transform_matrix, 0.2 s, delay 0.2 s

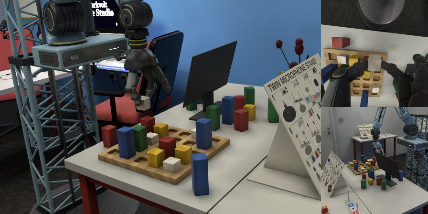R 505 -22 941, -4 3 -100, -13 99 4, 29, tips 0 -28 175, 30 108 169, 0 25 177, -30 110 169. Camera 1394 -863 1302, -66 68 -31, 73 67 -7
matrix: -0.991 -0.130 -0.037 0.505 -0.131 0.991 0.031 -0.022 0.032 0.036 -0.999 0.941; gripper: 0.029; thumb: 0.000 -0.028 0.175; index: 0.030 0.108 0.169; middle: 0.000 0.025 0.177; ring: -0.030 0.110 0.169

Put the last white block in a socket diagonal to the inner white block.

matrix: -0.993 -0.089 -0.082 0.595 -0.096 0.992 0.076 -0.050 0.075 0.083 -0.994 0.944; gripper: 0.014; thumb: 0.000 -0.005 0.167; index: 0.030 0.095 0.175; middle: 0.000 -0.009 0.163; ring: -0.030 0.100 0.175
